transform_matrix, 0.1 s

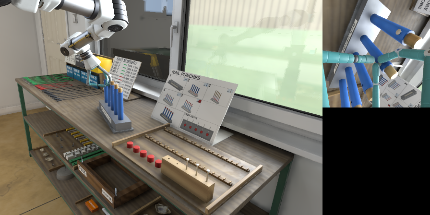R 400 -718 153, -12 -49 -87, -21 -84 50, 7, tips 0 -10 167, 9 5 167, -9 5 168. Base. Camera -739 -121 509, 71 -62 -34, -64 -76 4
matrix: 0.971 -0.207 -0.123 0.400 -0.240 -0.841 -0.486 -0.718 -0.003 0.501 -0.866 0.153; gripper: 0.007; thumb: 0.000 -0.010 0.167; index: 0.009 0.005 0.167; middle: -0.009 0.005 0.168
base: 0.000 0.000 0.000

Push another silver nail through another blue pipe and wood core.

matrix: 0.971 -0.207 -0.123 0.401 -0.241 -0.841 -0.485 -0.708 -0.003 0.500 -0.866 0.159; gripper: 0.011; thumb: 0.000 -0.013 0.167; index: 0.012 0.007 0.167; middle: -0.011 0.007 0.168
